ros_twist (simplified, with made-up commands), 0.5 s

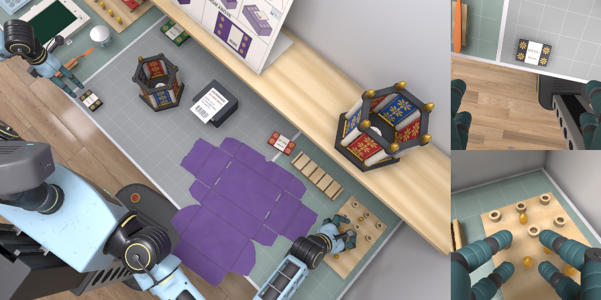R 419 -676 72, 63 -43 -64, -57 -82 0, 25, tips 19 -20 131, 19 21 131, -19 21 131, -19 -20 131. L 326 321 190, 0 0 -100, 0 -100 0, 112, tips 19 66 131, 19 -66 131, -19 -66 131, -19 66 131. Base. Camera 173 -390 1154, 24 15 -96, 54 -84 0

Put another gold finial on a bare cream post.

right_twist: {linear: {x: 0.001, y: 0.003, z: 0.000}, angular: {x: 0.00, y: 0.00, z: 0.00}}
right_gripper: {position: 0.025}
right_thumb: {thumb_x: 0.000, thumb_y: 0.000, thumb_z: 0.000}
right_index: {index_x: 0.000, index_y: 0.000, index_z: 0.000}
right_middle: {middle_x: 0.000, middle_y: 0.000, middle_z: 0.000}
right_ring: {ring_x: 0.000, ring_y: 0.000, ring_z: 0.000}
left_twist: {linear: {x: 0.000, y: 0.000, z: 0.000}, angular: {x: 0.00, y: 0.00, z: 0.00}}
left_gripper: {position: 0.112}
left_thumb: {thumb_x: 0.000, thumb_y: 0.000, thumb_z: 0.000}
left_index: {index_x: 0.000, index_y: 0.000, index_z: 0.000}
left_middle: {middle_x: 0.000, middle_y: 0.000, middle_z: 0.000}
left_ring: {ring_x: 0.000, ring_y: 0.000, ring_z: 0.000}
cmd_vel: {linear: {x: 0.000, y: 0.000}, angular: {z: 0.000}}
